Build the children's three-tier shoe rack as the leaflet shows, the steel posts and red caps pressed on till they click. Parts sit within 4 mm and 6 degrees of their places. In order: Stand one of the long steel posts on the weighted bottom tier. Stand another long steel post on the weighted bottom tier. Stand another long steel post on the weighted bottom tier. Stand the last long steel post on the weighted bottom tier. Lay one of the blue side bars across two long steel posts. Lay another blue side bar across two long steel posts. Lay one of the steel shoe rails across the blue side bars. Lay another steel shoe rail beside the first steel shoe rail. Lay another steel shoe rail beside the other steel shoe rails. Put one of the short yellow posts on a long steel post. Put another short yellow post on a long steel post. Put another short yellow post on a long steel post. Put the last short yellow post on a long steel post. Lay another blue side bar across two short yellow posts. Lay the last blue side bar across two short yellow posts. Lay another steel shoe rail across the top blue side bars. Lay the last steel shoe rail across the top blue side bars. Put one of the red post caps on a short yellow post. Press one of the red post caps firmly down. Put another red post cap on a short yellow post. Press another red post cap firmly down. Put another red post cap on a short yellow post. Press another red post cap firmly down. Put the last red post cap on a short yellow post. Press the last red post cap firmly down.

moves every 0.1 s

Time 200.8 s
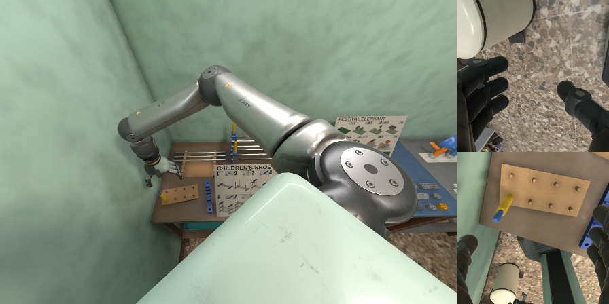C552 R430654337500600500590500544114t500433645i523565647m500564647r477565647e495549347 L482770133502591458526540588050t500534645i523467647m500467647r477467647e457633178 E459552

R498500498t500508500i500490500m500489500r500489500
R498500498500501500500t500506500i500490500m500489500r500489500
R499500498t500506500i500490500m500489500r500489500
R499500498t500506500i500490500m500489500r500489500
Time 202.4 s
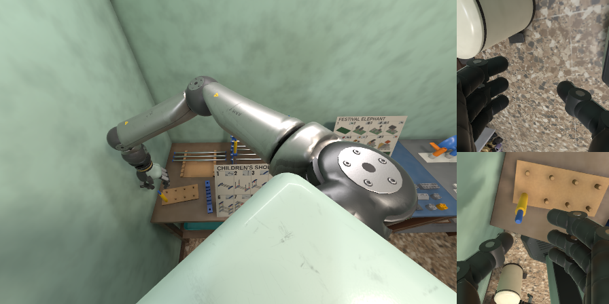C552 R423658332500600500590500543035t500471645i523523647m500523647r477523647e487553341 L482770133502591458526540588050t500534645i523467647m500467647r477467647e457633178 E459552

R497503498t500503500i500499500r500499500
R498504497t500506500
R498505497
R498504498t500502500r500499500
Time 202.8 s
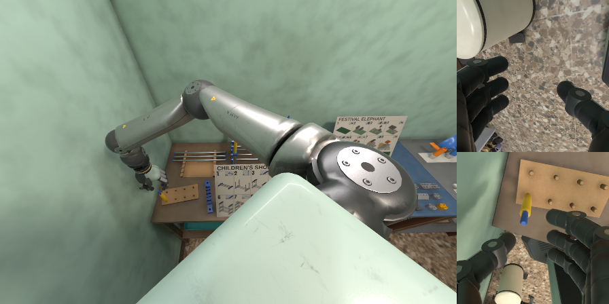C552 R421660331500600500590500543031t500474645i523522647m500522647r477523647e486555339 L482770133502591458526540588050t500534645i523467647m500467647r477467647e457633178 E459552

R498504498t500502500r500500499
R497504497r500500499
R497504497r500501500
R498504498
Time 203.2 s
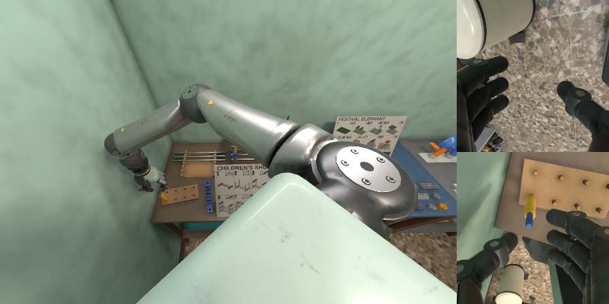C552 R419663330500600500590500543029t500475645i523522647m500522647r477522646e484556337 L482770133502591458526540588050t500534645i523467647m500467647r477467647e457633178 E459552

R499504499r500500501
R500503499
R501502499
R501501499
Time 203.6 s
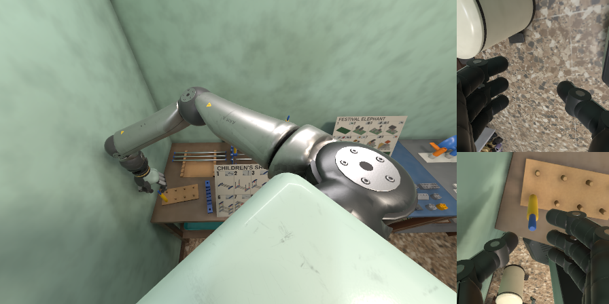C552 R419664330500600500590500543029t500475645i523522647m500522647r477523647e483557337 L482770133502591458526540588050t500534645i523467647m500467647r477467647e457633178 E459552

R501501499
R501502499
R501502500
R501501500
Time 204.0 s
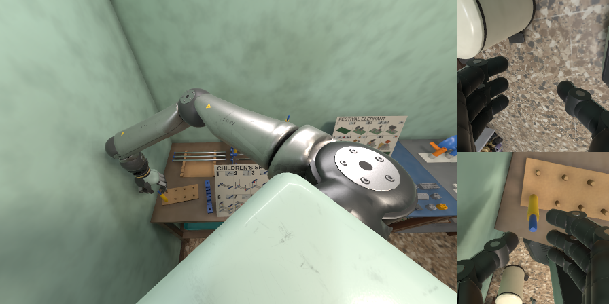C552 R418665330500600500590500543029t500475645i523522647m500522647r477522647e483558336 L482770133502591458526540588050t500534645i523467647m500467647r477467647e457633178 E459552

R501501500
R501501500
hold
hold
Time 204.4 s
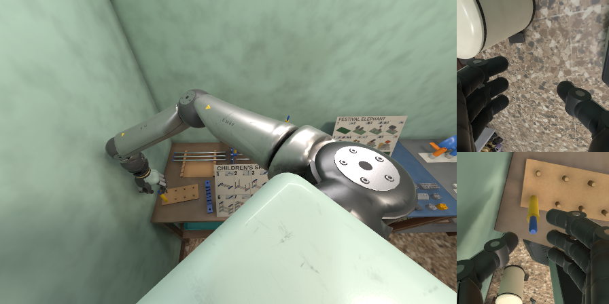C552 R418666330500600500590500543029t500475645i523522647m500522647r477522647e483558336 L482770133502591458526540588050t500534645i523467647m500467647r477467647e457633178 E459552

R502506500
R502513501
R501520500
R501523500
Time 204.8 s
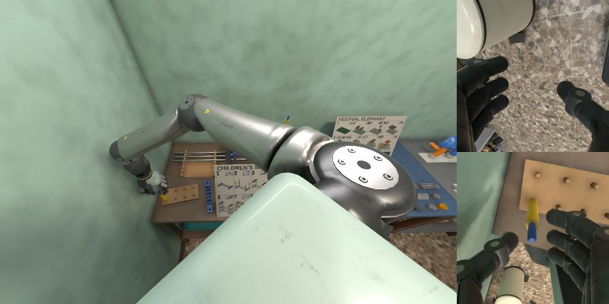C552 R418670330500600500590500543029t500475645i523522647m500522647r477522647e482562334 L482770133502591458526540588050t500534645i523467647m500467647r477467647e457633178 E459552

R501522499
R501517499
R502512500
R501508500
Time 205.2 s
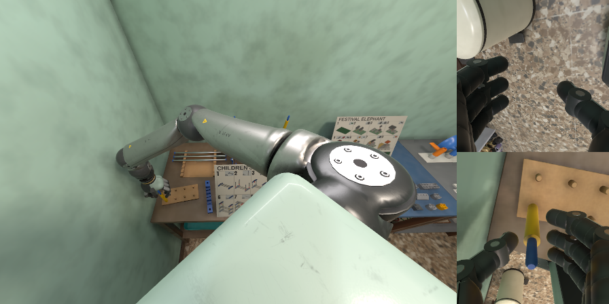C552 R419680330500600500590500543029t500475645i523522647m500522647r477522647e481567332 L482770133502591458526540588050t500534645i523467647m500467647r477467647e457633178 E459552

hold
hold
R502499500
hold
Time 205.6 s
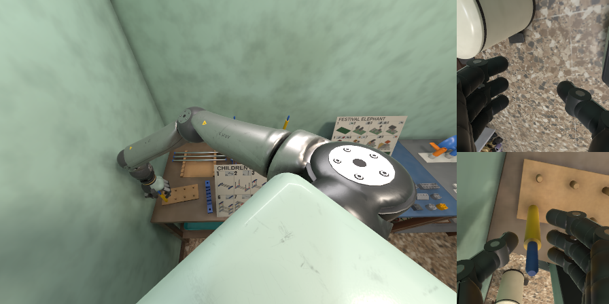C552 R418681330500600500590500543029t500475645i523522647m500522647r477522647e481568331 L482770133502591458526540588050t500534645i523467647m500467647r477467647e457633178 E459552

Rt500508500i500491500m500491500r500491500
R501499500i500488499m500482494r500488499
Ri500488498m500482493r500487498
Ri500488497m500483492r500488497
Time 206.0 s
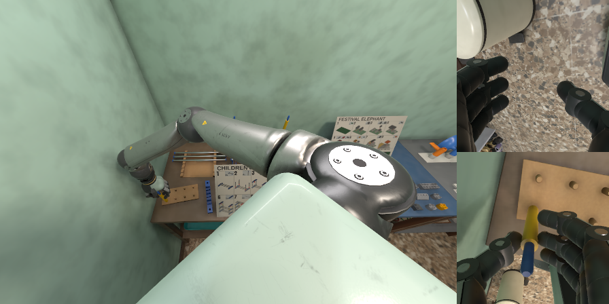C552 R418681330500600500590500543013t500480646i523512646m500511644r477512646e481568331 L482770133502591458526540588050t500534645i523467647m500467647r477467647e457633178 E459552

Rt500506499m500483492
Rt500510497i500495499m500484491
Rt500514496m500484491
Rt500518493m500484491
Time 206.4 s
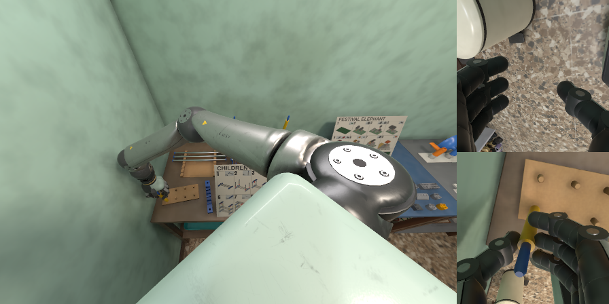C552 R418681330500600500590500543011t500479646i523505644m500508643r477505644e481568331 L482770133502591458526540588050t500534645i523467647m500467647r477467647e457633178 E459552

Rt500521491
Rt500524489
hold
hold
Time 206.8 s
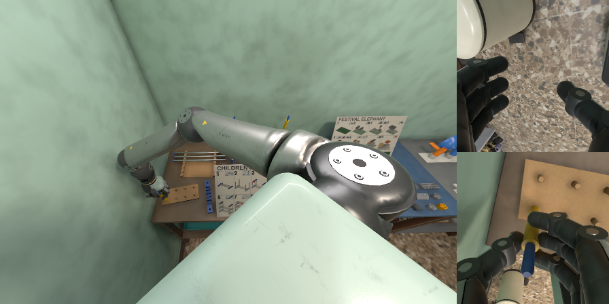C552 R418681330500600500590500543011t500484645i523504644m500512643r477505644e481568331 L482770133502591458526540588050t500534645i523467647m500467647r477467647e457633178 E459552

R501491500
R501482500
R503475501500501500500
R508471503500503500500
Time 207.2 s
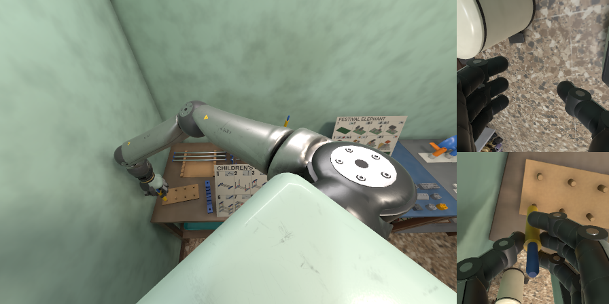C552 R419674330500600500590500543011t500485645i523504644m500513644r477505644e482564334 L482770133502591458526540588050t500534645i523467647m500467647r477467647e457633178 E459552

R518470509500507500500
R530471514500512500500
R540470519499518500500
R546471522499522500500
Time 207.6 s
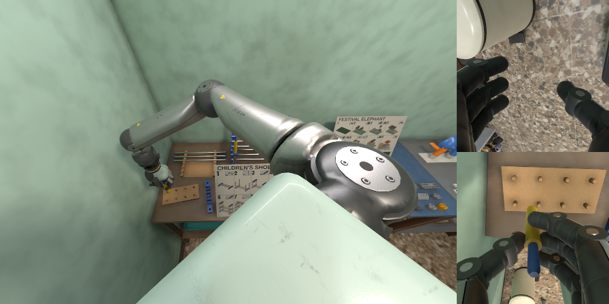C552 R428663335500600500595500530011t500485644i523504644m500513644r477505644e495556347 L482770133502591458526540588050t500534645i523467647m500467647r477467647e457633178 E459552

R549474524499526500500
R549475524499528500500e551486525
R550476523499530499500
R549476523500531499500
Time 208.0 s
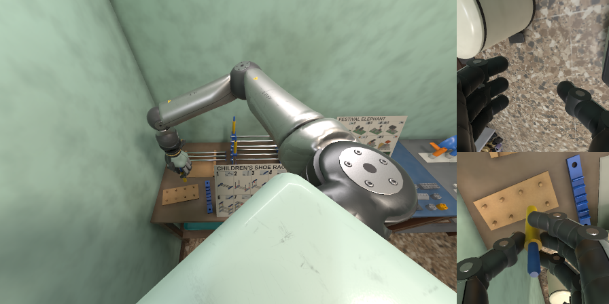C552 R452651346499600500599501484011t500485644i523504644m500513644r477505644e518550358 L482770133502591458526540588050t500534645i523467647m500467647r477467647e457633178 E459552

R549477523500532499500e550483511
R549476524500532500500e550477507
R549476523499531500500e550475503
R549477522499528499500e550481500
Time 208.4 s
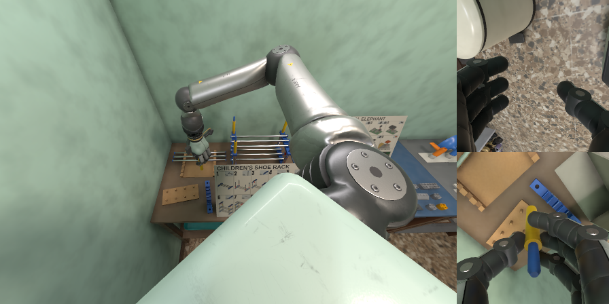C552 R470642355498600501583502444011t500485644i523504644m500513644r477505644e542541361 L482770133502591458526540588050t500534645i523467647m500467647r477467647e457633178 E459552

R547478522500525499500e547488497 Le497501500
R544480521500522499500e543486494
R538482518500517500500e537487492
R531484514500512500500e531495493
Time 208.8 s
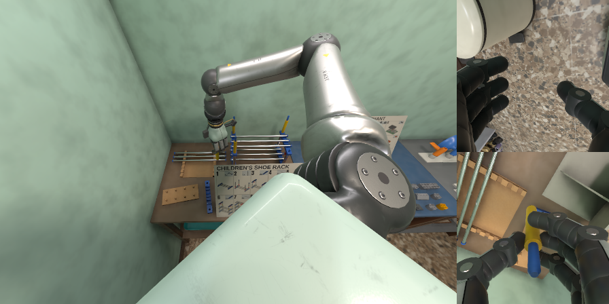C552 R492632366498600501555501417011t500485644i523504644m500513644r477505644e561535359 L482770133502591458526540588050t500534645i523467647m500467647r477467647e456633178 E459552

R522488509500508499500e521500495 Le499500500
R514492506500505499500e511499497
R507496503 Le496501500
hold
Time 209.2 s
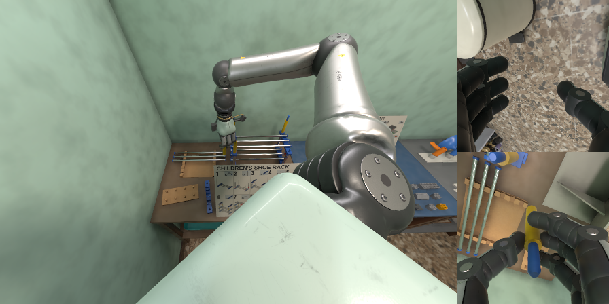C552 R499628369499600500548501412011t500485644i523504644m500513644r477505644e568535357 L482770133502591458526540588050t500534645i523467647m500467647r477467647e456633178 E459552

hold
hold
hold
hold
R500499498
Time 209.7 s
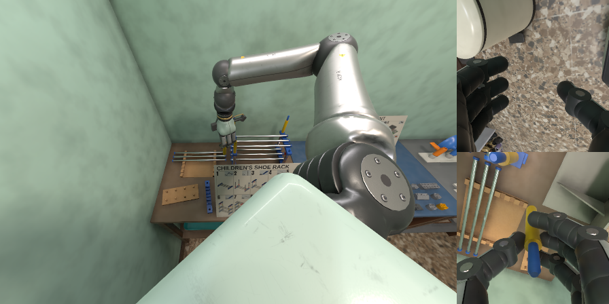C552 R499628369499600500548501412011t500485644i523504644m500513644r477505644e568535357 L482770133502591458526540588050t500534645i523467647m500467647r477467647e456633178 E459552

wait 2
R500499498 B500500499
B500500490
B500500474
B500500458
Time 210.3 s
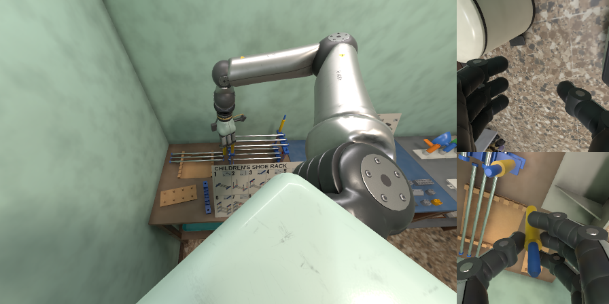C552 R499628369499600500548501412011t500485644i523504644m500513644r477505644e568535357 L482770133502591458526540588050t500534645i523467647m500467647r477467647e457633178 E459552

B500500446
B500500439
B500500439
B500500445
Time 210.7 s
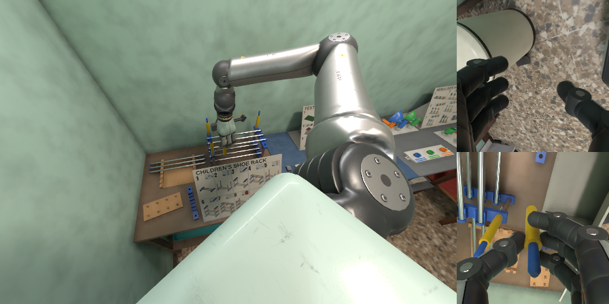C552 R499628369499600500548501412011t500485644i523504644m500513644r477505644e568535357 L482770133502591458526540588050t500534645i523467647m500467647r477467647e456633178 E459552

B500500457
B500500473
hold
hold
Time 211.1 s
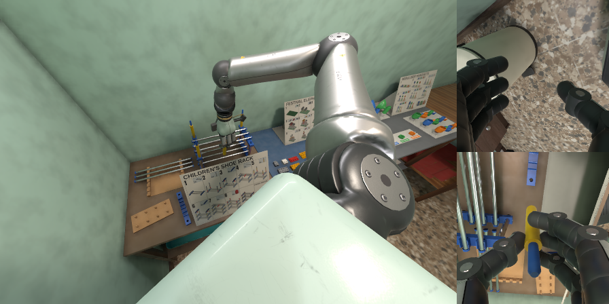C552 R499628369499600500548501412011t500485644i523504644m500513644r477505644e567535357 L481770133502591458526540588050t500534645i523467647m500467647r477467647e456633178 E459552

hold
hold
hold
hold
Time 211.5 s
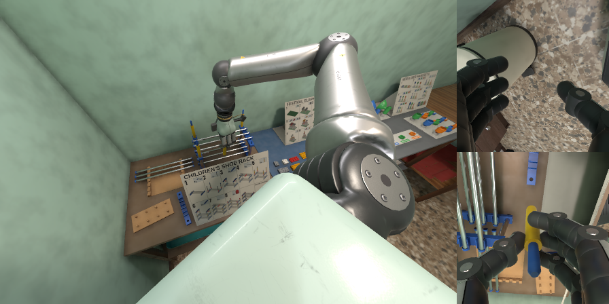C552 R499628369499600500548501412011t500485644i523504644m500513644r477505644e568535357 L482770133502591458526540588050t500534645i523467647m500467647r477467647e456633178 E459552

hold
hold
R507500504
R515501512
